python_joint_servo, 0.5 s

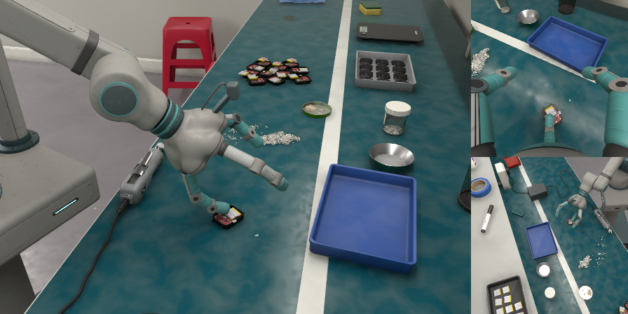R joints -47 -57 80 104 1 7 118, 426 335 87, 50 53 -69, 41 -84 -36, 140, tips 0 -80 179, 69 40 178, -69 40 179. Camera 767 -227 554, -47 70 -54, 83 55 0
arm.servo_j([-0.818, -0.997, 1.394, 1.807, 0.024, 0.121, 2.062])
arm.gripper.move(0.140)
arm.move_thumb(0.000, -0.080, 0.179)
arm.move_index(0.069, 0.040, 0.178)
arm.move_middle(-0.069, 0.040, 0.179)

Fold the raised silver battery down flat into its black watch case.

arm.servo_j([-0.814, -0.911, 1.393, 1.719, 0.025, 0.208, 2.057])
arm.gripper.move(0.141)
